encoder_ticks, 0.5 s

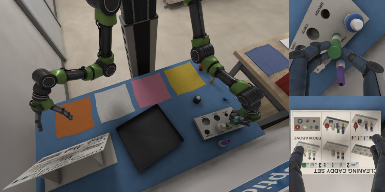R joints 64 12 117 9 -76 -145, 390 -656 1057, 55 0 -83, -8 100 -5, 126, tips 0 -75 146, 12 74 147, -12 74 147. L joints 3 34 69 -16 -68 -153, 723 275 941, -2 -2 -100, 88 47 -3, 16, tips 0 15 144, 12 -19 146, -12 -18 146. Torso joints 675. Base. Camera 765 -294 1738, -44 15 -88, 37 93 -3
2776,2183,3375,2147,1179,402,126,0,-75,146,12,74,147,-12,74,147,2078,2433,2837,1864,1276,303,16,0,15,144,12,-19,146,-12,-18,146,675,0,0,2048

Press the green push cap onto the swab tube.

2777,2182,3375,2148,1180,402,126,0,-75,146,12,74,147,-12,74,147,2078,2434,2839,1864,1274,303,1,0,-3,136,12,-2,140,-12,-1,140,675,0,0,2048
